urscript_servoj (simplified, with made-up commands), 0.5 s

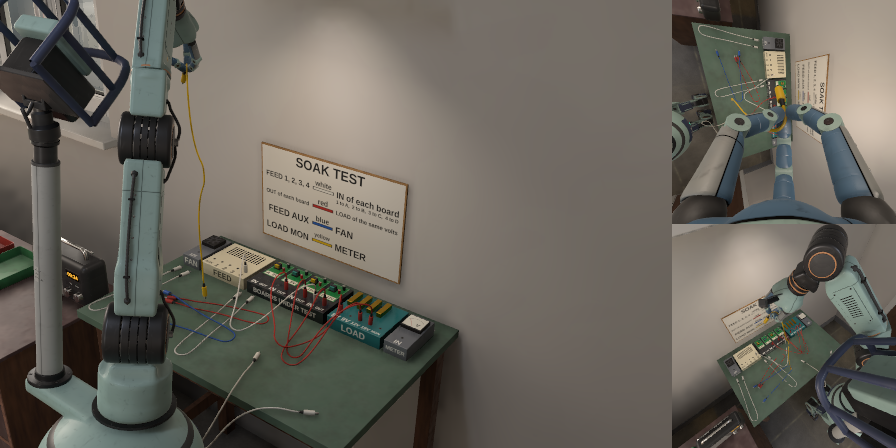R joints -43 7 30 -12 106 64, 370 241 718, 44 25 -86, 81 -52 26, 2, tips 0 -8 146, 10 5 148, -7 4 146. Torso joints 262. Base. Camera -752 -960 1131, 74 51 -45, 58 -81 3
servoj([-0.7438, 0.1197, 0.5308, -0.2011, 1.8468, 1.1145])
rq_move(251)
set_thumb([0.000, -0.008, 0.146])
set_index([0.010, 0.005, 0.148])
set_middle([-0.007, 0.004, 0.146])
set_torso([0.262])
set_base([0.000, 0.000, 0.0000])

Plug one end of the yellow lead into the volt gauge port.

rq_move(255)
set_thumb([0.000, -0.006, 0.146])
set_index([0.006, 0.004, 0.146])
set_middle([-0.005, 0.003, 0.145])
